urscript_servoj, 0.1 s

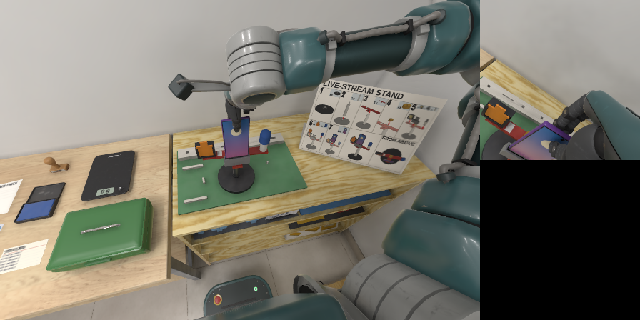R joints 125 46 -106 132 74 -81 91, 457 -85 330, 5 -1 -100, 100 -7 5, 3, tips 15 36 124, 23 53 126, 6 54 125, -10 43 56, -22 41 51. Torso joints 801. Base. Head -13 53. Camera 126 -20 633, 58 -13 -80, -22 -97 0
servoj([2.1746, 0.8064, -1.8553, 2.2989, 1.2829, -1.4097, 1.5816])
rq_move(248)
set_thumb([0.015, 0.036, 0.124])
set_index([0.023, 0.053, 0.126])
set_middle([0.006, 0.054, 0.125])
set_ring([-0.010, 0.043, 0.056])
set_little([-0.022, 0.041, 0.051])
set_torso([0.801])
set_base([0.000, 0.000, 0.0000])
set_head([-0.2261, 0.9261])

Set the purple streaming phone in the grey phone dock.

servoj([2.1632, 0.8053, -1.8615, 2.3071, 1.2635, -1.4089, 1.5963])
rq_move(255)
set_thumb([0.017, 0.057, 0.115])
set_index([0.021, 0.042, 0.121])
set_middle([0.005, 0.044, 0.120])
set_little([-0.021, 0.041, 0.052])
set_head([-0.2250, 0.9262])
